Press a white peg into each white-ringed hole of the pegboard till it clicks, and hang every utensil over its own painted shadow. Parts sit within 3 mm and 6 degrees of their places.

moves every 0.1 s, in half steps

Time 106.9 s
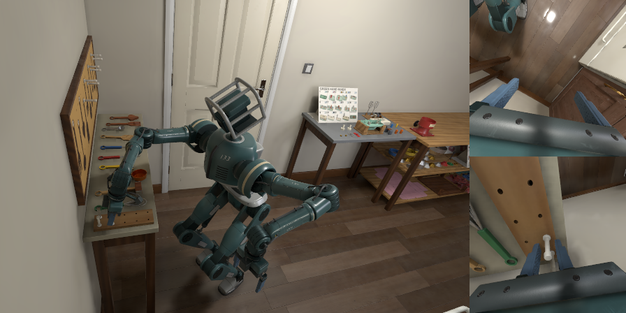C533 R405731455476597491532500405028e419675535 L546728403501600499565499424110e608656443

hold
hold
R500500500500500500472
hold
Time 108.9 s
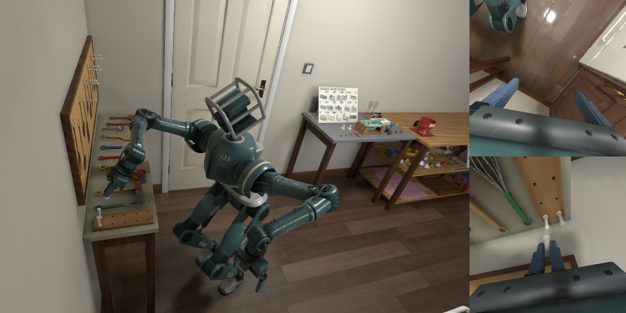C533 R400703465448584484529500404011e416657550 L546728403501600499565499424110e608656443

R462396571488504548500e496448577
R463392569488504548500e502452575
R467390568488502548500e505458574
R471390567488500548500e507464574
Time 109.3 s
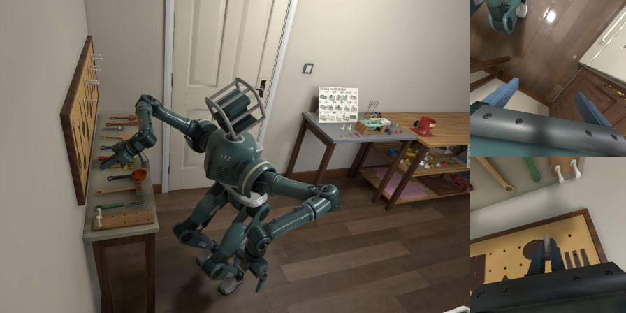C533 R391678482420556478527500404011e416647566 L546728403501600499565499424110e608656443

R476390568488500548500
R480388568488500548500
R486386568488498548500e510484578
R492388571487496546500e513488581
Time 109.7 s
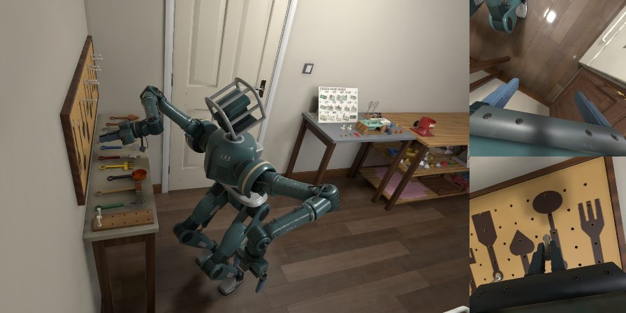C533 R387655496407524473528500404011e417642583 L546728403501600499565499424110e608656443

R499390572485496546500e512498585
R499392572485496546500e511510583
R493400563486496542500e508518576
R486414552489496535500e505522562
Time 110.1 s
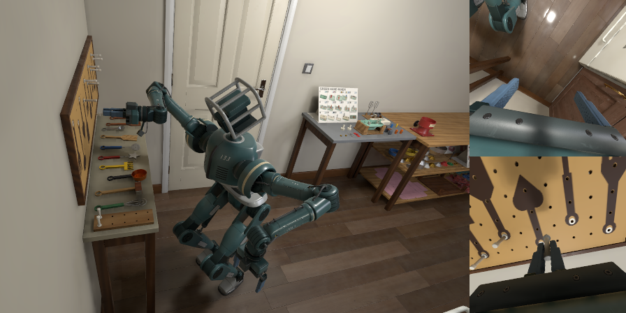C533 R387635510405493470531500405011e420643600 L546728403501600499565499424110e608656443

R474438534491496526500e501522543
R464458516494498520500e497520525
R459478500496498511500e495514507
R464492493
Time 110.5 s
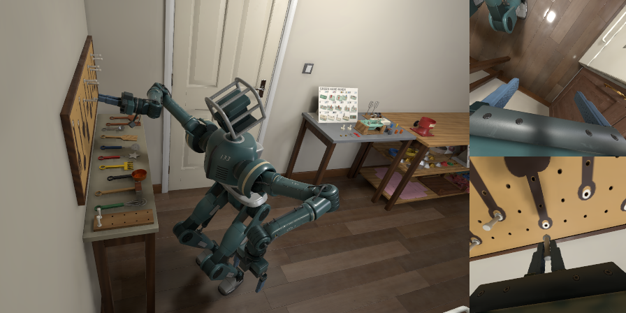C533 R380622515409475468533500405011e419647606 L546728403501600499565499424110e608656443

R480500494
R493502497
hold
hold
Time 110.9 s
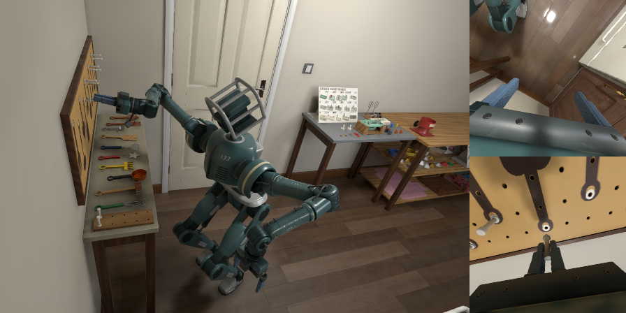C533 R378622515409474468533500406011e419648606 L546728403501600499565499424110e608656443

R489500494500502502500
R477502488
R475504487502502500500
R480502492
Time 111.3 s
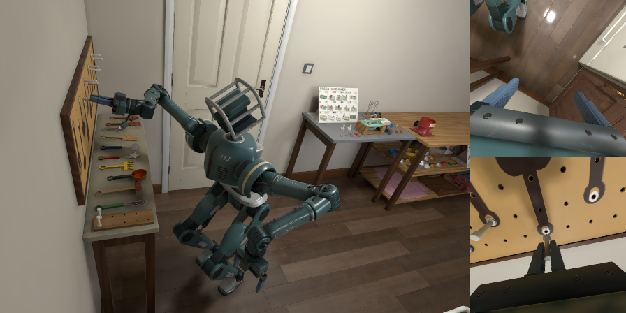C533 R374623513408474469532501405011e418648604 L546728403501600499565499424110e608656443

R487498495
R489498496
R491500496
R491500498
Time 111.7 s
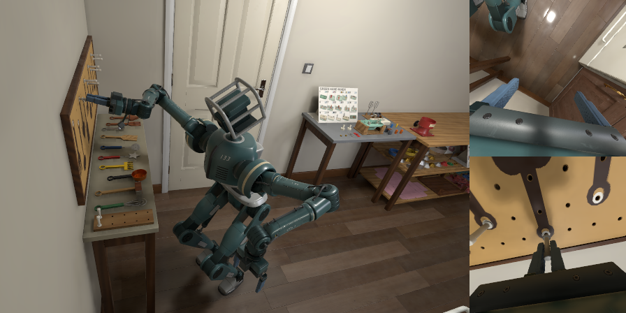C533 R372622512408474469532501405011e418648603 L546728403501600499565499424110e608656443

hold
hold
R496502499
hold
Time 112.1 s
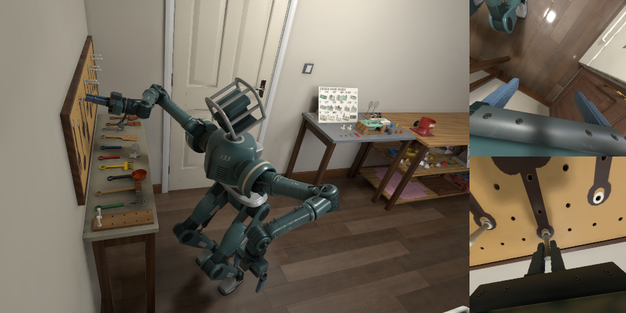C533 R371622512408474469532501405011e417648603 L546728403501600499565499424110e608656443

R494502499
R487504497
R478506494
R472506492500500500500e499498494
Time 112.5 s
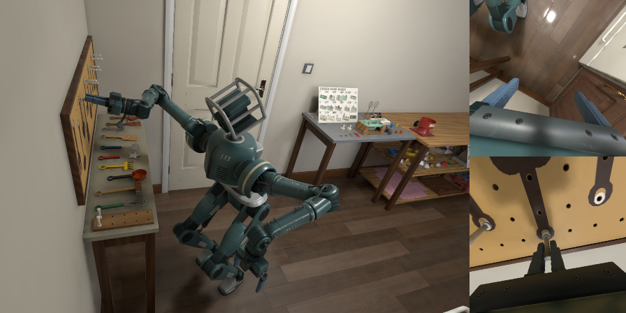C533 R370622512409474469532501405011e417648602 L546728404500600499565499424110e608656443

R465506491
R461506490
R461508490
R465508491
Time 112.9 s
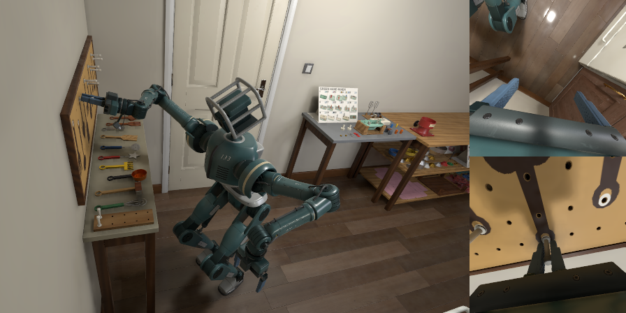C533 R367622510409473469532501405012e417648601 L546728404500600499565499424110e608656443

R476508495
R489506498
R503502504
R505502503
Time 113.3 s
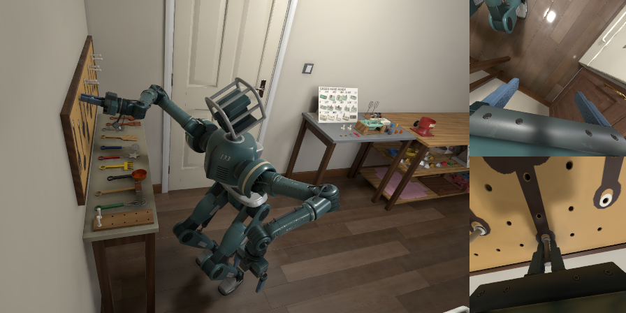C533 R367622510409473469532501405011e417648602 L546728403501600499565499424110e608656443

R505502503
hold
hold
R502500502500500500517
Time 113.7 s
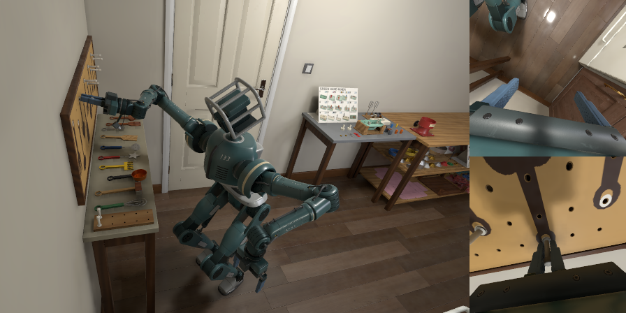C533 R367622510409474469532501405011e417648602 L546728403501600499565499424110e608656443

R500500500
hold
hold
hold
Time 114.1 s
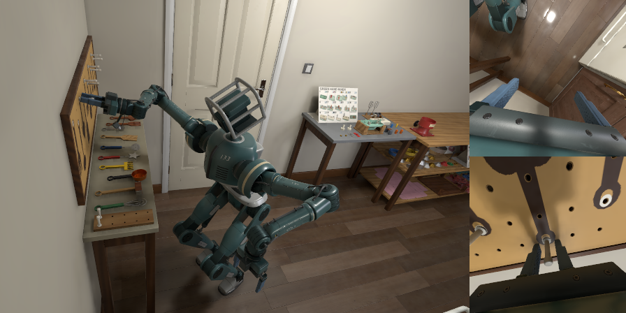C533 R367622511409474469532501405028e417648602 L546728403501600499565499424110e608656443

hold
hold
hold
R511512504
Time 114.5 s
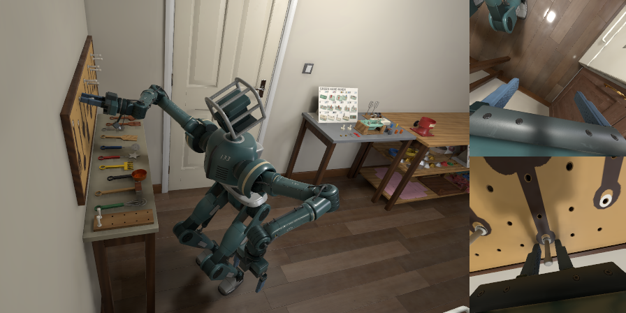C533 R367622511409474469532501405028e417648602 L546728403501600499565499424110e608656443

R524524509
R540542514501500496500e503504516
R550556512503500493500e502502512
R546570496505502483500e499496494
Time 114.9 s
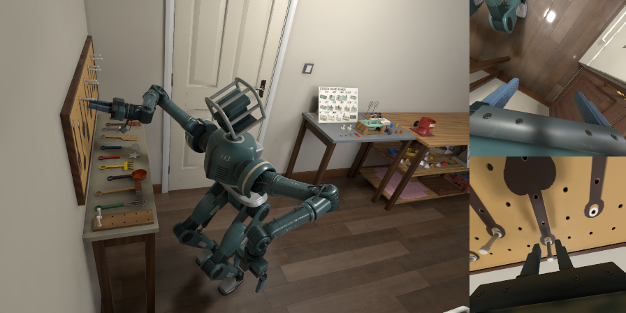C533 R373629512408476469532501405028e417650604 L546728403501600499565499424110e608656443

R533582475508502472500e495490468
R521596444514502460500e494480440
R513606426516500452500e491480420
R513610417518500447500e492486412
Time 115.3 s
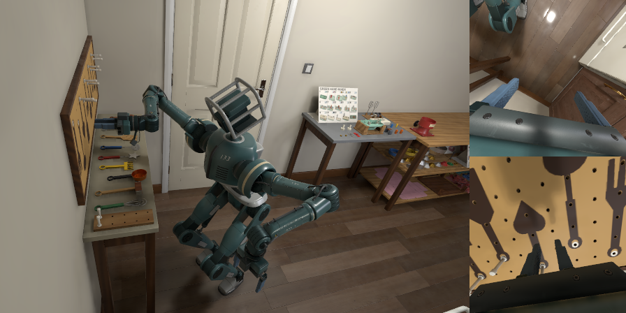C533 R380650503405504468532501405028e416646593 L546728403501600499565499424110e608656443

R520612420517500445500e494494411
R530612428519500445500e494504415
R535612433519500445500e493512420
R534610438517500445500e494520424
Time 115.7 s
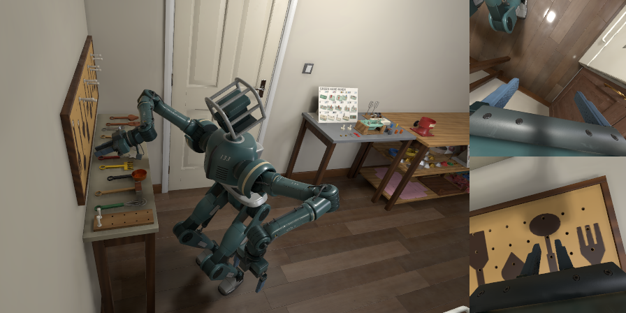C533 R385673487415544472531501405028e414647575 L546728403501600499565499424110e608656443

R532608436517500445500e496526423
R525602435517500445500e498534423
R517596433517498445500e500542420
R506592433517498445500e503550418
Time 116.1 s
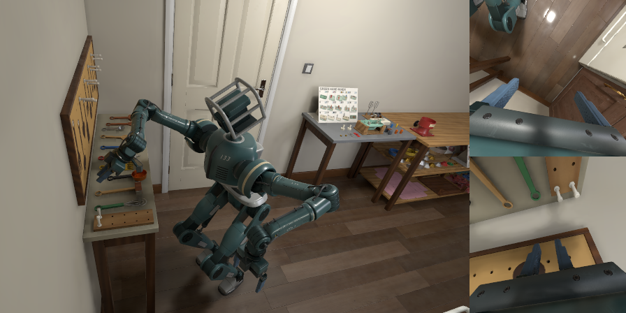C533 R390695474439576480531500405028e414654559 L546728403501600499565499424110e608656443

R499590437518498447500e509556416
R498584451515500454500e513556424
R499576465512500461500e514552440
R498560482509500474500
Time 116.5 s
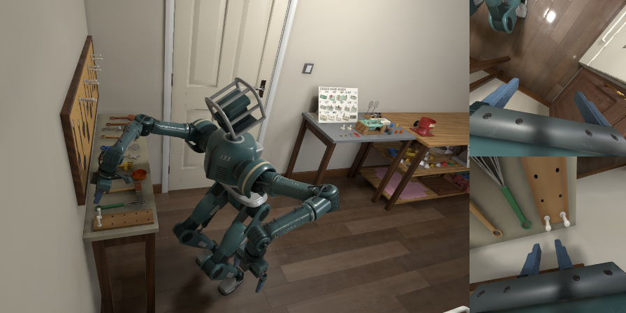C533 R390713463469594490532500405028e416665543 L546728403501600499565499424110e608656443

R498544492505498485500
R500522498
R500506500
hold
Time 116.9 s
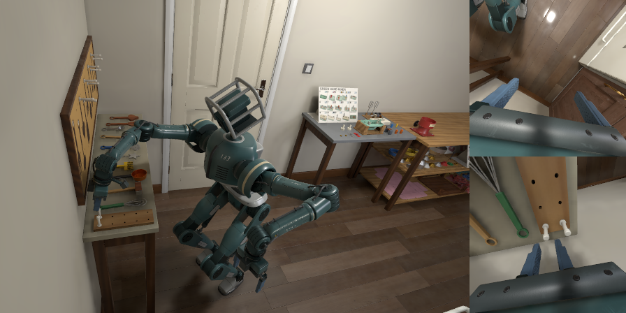C533 R390719462476597492533500406028e417669540 L546728403501600499565499424110e608656443

hold
R498512502500502500500
R498528502
R498542500
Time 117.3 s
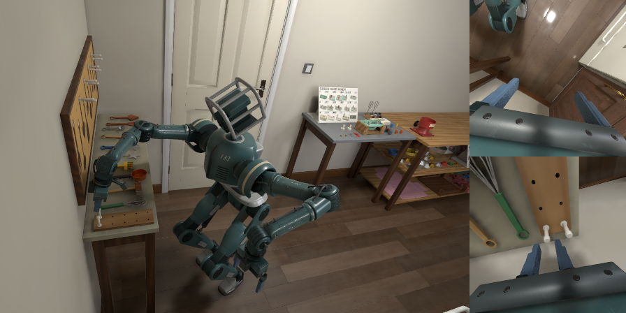C533 R390720462475597492532500405028e416670540 L546728403501600499565499424110e608656443

R500546500
R500544500
R500534500
R500520500
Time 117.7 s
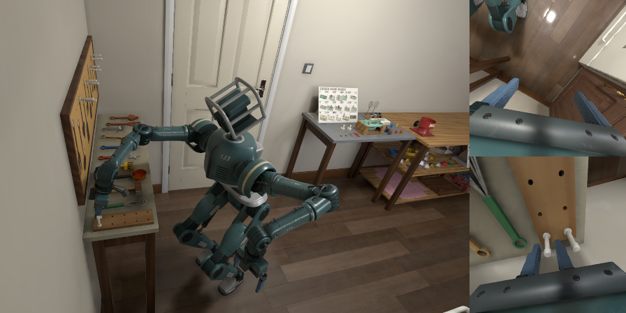C533 R390730462475597492532500405028e416675540 L546728403501600499565499424110e608656443

hold
hold
hold
R500498500500500500472
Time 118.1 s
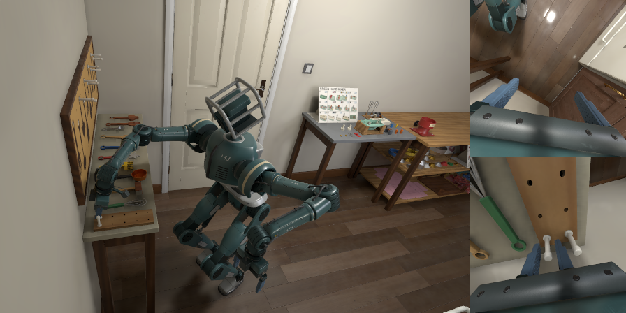C533 R390731462475597492532500405028e415675540 L546728403501600499565499424110e608656443

hold
hold
hold
hold
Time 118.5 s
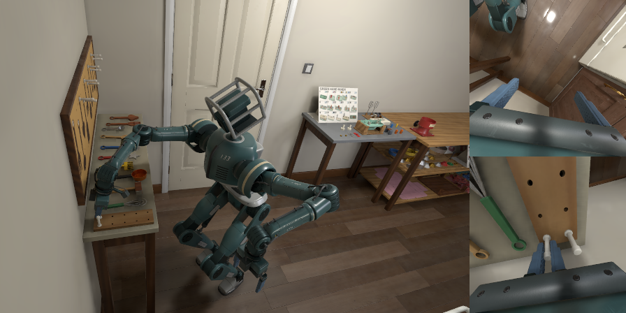C533 R390731462475597492532500405012e415675540 L546728403501600499565499424110e608656443

hold
hold
hold
R500490500
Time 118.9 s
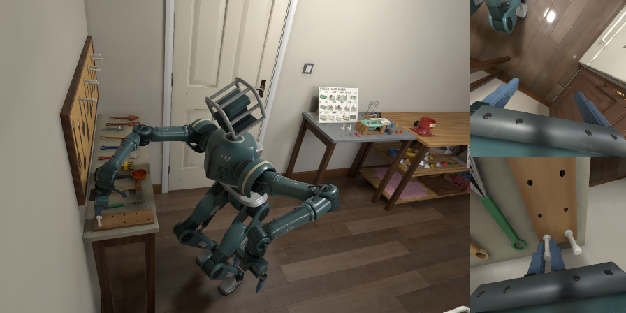C533 R390731462475597492532500405011e415675540 L546728403501600499565499424110e608656443

R500478500
R500464500498500502500
R499458504497500507500e500470510
R494444511494502518500
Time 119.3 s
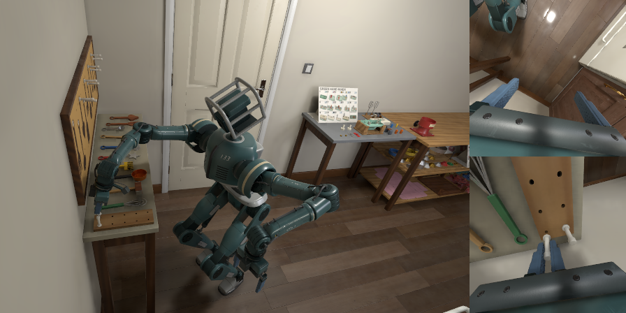C533 R390724462473596491532500405011e416671541 L546728403501600499565499424110e608656443

R492428520490504529500
R489416535488506541500
R488410548486506548500
R489406555486506550500e496438568
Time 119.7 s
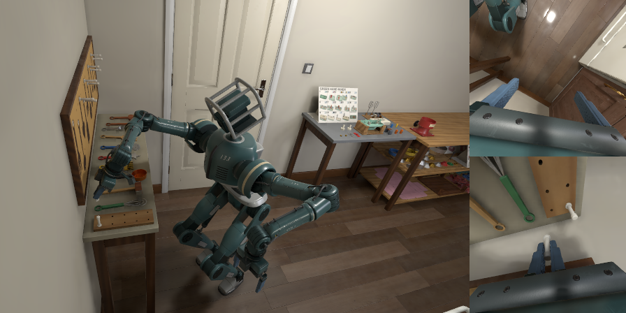C533 R388708469448584484529500404011e413661553 L546728403501600499565499424110e608656443

R491402555486504552500e503440563
R495398546486504552500e509446551
R500394537486502552500e515452540
R506388529486502552500e519452531
